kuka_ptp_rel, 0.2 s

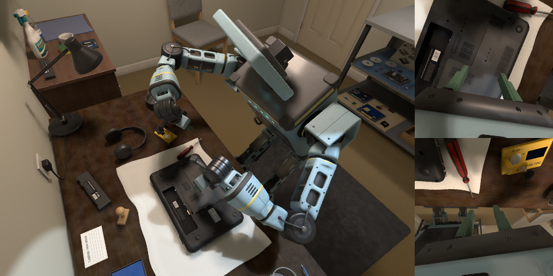R joints 139 35 -105 102 -59 103 44, 423 -197 128, -47 -18 -86, 35 -94 0, 42. L joints 96 32 -59 110 -103 90 -11, 495 68 72, 5 -38 -92, -98 -17 1, 68. Torso joints 300. Base. Camera 756 495 923, -36 -55 -75, -85 53 2

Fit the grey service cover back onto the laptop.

L: PTP_REL {A1 -0.49, A2 2.02, A3 0.66, A4 1.33, A5 -2.64, A6 -0.18, A7 6.62}
L: GRIP(44.5)
